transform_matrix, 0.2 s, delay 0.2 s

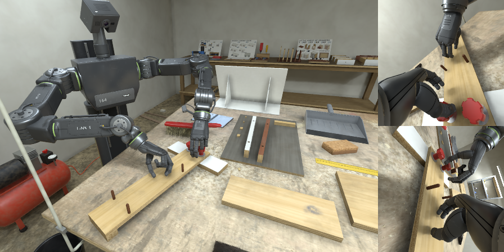R 615 -43 44, 42 -18 -89, 42 91 2, 28, tips 12 19 104, 20 60 104, 6 60 105, -8 34 56, -18 33 50. L 609 119 64, 0 0 -100, -64 77 0, 45, tips 19 -11 104, 20 -68 105, 5 -69 105, -9 -34 55, -18 -33 50. Base. Camera 1089 -268 476, -72 53 -45, 61 79 -3
right matrix: -0.804 0.422 0.420 0.615 0.382 0.907 -0.180 -0.043 -0.457 0.016 -0.889 0.044; gripper: 0.028; thumb: 0.012 0.019 0.104; index: 0.020 0.060 0.104; middle: 0.006 0.060 0.105; ring: -0.008 0.034 0.056; little: -0.018 0.033 0.050
left matrix: -0.767 -0.641 0.002 0.609 -0.641 0.767 0.001 0.119 -0.003 -0.001 -1.000 0.064; gripper: 0.045; thumb: 0.019 -0.011 0.104; index: 0.020 -0.068 0.105; middle: 0.005 -0.069 0.105; ring: -0.009 -0.034 0.055; little: -0.018 -0.033 0.050
base: 0.000 0.000 0.000

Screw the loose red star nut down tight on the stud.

right matrix: -0.807 0.422 0.413 0.615 0.377 0.907 -0.190 -0.044 -0.455 0.002 -0.891 0.038; gripper: 0.030; index: 0.022 0.063 0.106; ring: -0.008 0.034 0.055
left matrix: -0.768 -0.641 -0.001 0.605 -0.641 0.768 0.000 0.139 0.001 0.001 -1.000 0.064; gripper: 0.046; thumb: 0.013 -0.010 0.104; little: -0.017 -0.033 0.049
